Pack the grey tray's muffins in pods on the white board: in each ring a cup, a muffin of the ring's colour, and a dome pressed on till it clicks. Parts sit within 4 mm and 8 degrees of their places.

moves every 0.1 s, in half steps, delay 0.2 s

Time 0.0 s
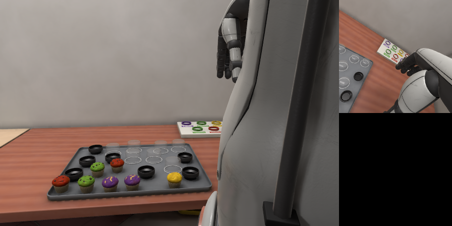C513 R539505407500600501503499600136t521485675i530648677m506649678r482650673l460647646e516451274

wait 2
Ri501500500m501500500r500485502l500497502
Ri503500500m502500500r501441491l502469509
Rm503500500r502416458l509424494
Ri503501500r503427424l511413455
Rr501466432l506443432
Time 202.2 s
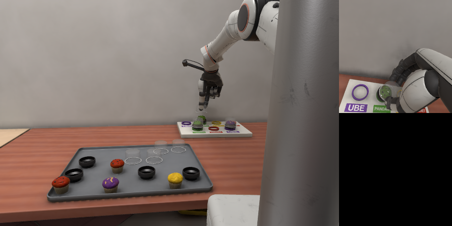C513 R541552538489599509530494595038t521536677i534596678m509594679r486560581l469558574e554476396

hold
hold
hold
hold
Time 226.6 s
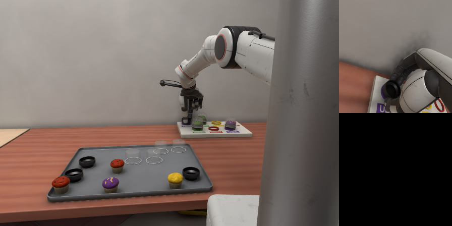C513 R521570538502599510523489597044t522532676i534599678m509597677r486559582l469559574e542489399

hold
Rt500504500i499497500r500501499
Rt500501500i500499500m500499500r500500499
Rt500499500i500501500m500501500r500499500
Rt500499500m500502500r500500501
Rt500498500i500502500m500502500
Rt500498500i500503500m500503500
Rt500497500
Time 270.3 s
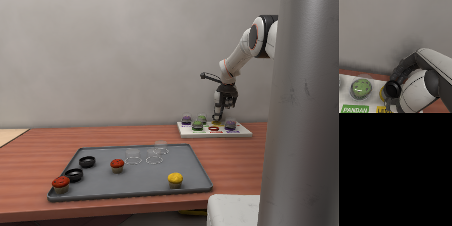C513 R561565541488599510530494595044t521534677i533599678m509599678r486560582l469559574e563482400

R499510497
R498520496
R498522496
R499516497500502500500
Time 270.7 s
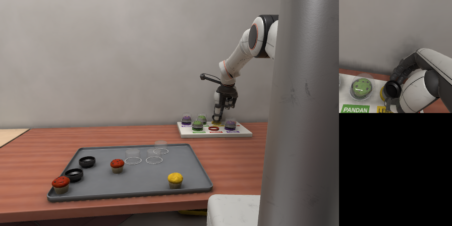C513 R561568541489599510530493595044t521534677i533599678m509599678r486560582l469559574e563483400

R501510498
hold
hold
hold
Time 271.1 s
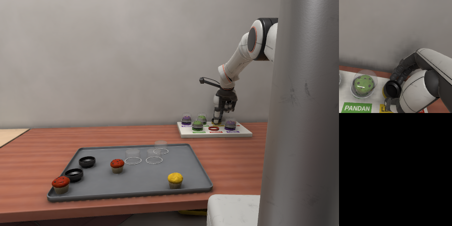C513 R561570541489599511531493595044t521533677i533599678m509599678r486560582l469559574e563484400

Rt500503500i500498500m500498500
Rt500499500i500499500m500499500
Ri500501500m500501500
Rt500499500i500502500m500502500
Rt500499500i500503500m500503500
Rt500497500i500503500m500503500
hold
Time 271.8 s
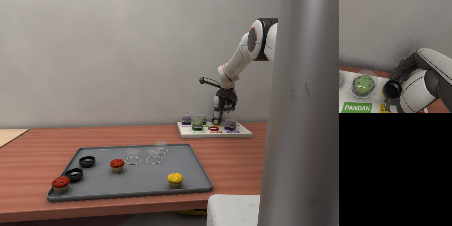C513 R561570541489599510531493595049t521531677i534601678m509602678r486560582l469559574e563484400

Ri500502500r500499502l500499502
Rm500501500r500501505l499500504
Rr500498508l501498507
R499488497r500498507l501498506
R499474497r500499503l501499503
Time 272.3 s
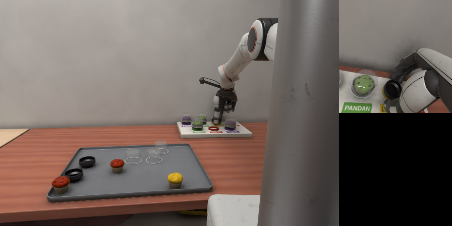C513 R561570541489599510531493595053t521529677i534604678m509604678r486560585l469558577e563484400

R494458483r500500503l500500502
R485448458500502500500r500500503l500500502
R476450434500504500500
R469466416498504499500r500499502
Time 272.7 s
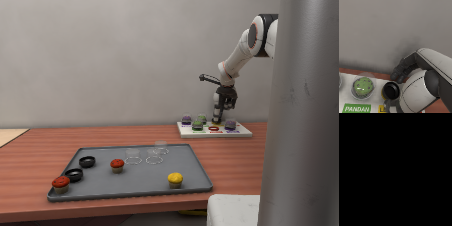C513 R560564538489599511531493595053t521529677i534604678m509604678r486559591l469556582e562475396

R465484407497504498500l501499501
R463492403497504498500
R463498398497506498500
R461500397496506500500
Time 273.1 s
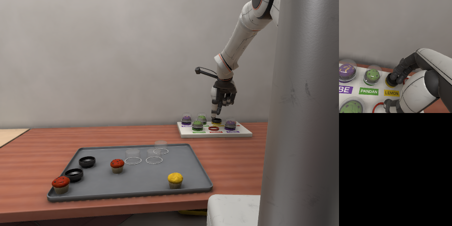C513 R552558520489599512534493594054t521529677i534604678m509604678r486557594l470556584e558455383

R461502397496504500500
R463502398497504498500
R463502398497506498500
R462502400496506500500
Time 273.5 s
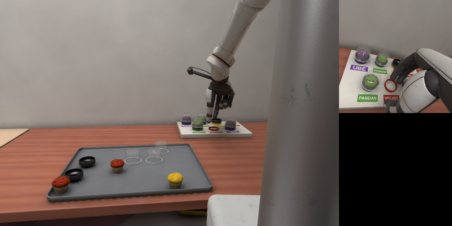C513 R544558498490599512538493592054t521529677i534604678m509604678r486557594l470555584e554442369

R462502400496506500500
R462502400
R461502397497504498500
R463502398497506498500
